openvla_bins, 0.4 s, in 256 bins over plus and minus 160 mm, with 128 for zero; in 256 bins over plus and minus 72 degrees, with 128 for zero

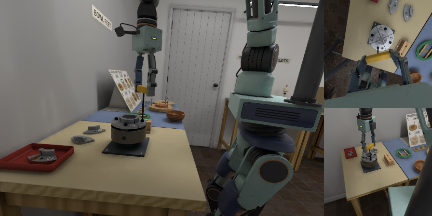R -61 -66 497, -7 97 22, -56 -23 80, 78. Base. Camera 268, 8 -97 -22

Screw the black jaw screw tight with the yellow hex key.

128 128 128 126 157 134 128 128 128 128
